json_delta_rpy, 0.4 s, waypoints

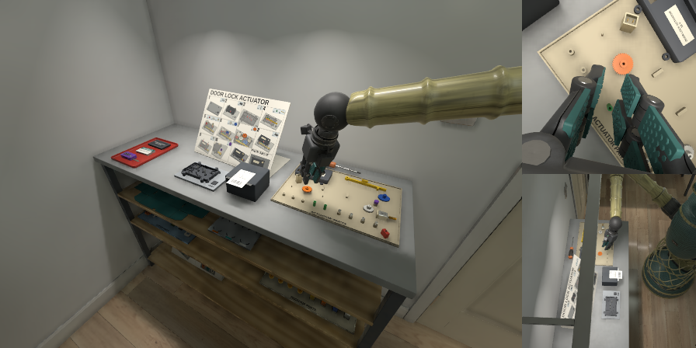R 665 -265 115, 32 0 -95, 0 -100 0, 21. Base. Camera 137 -17 490, 82 -14 -55, -17 -98 0

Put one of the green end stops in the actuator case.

{"arm": {"position": {"x": -10.9, "y": -18.5, "z": -46.9}, "rotation": {"roll": -0.4, "pitch": 0.3, "yaw": 0.6}}}
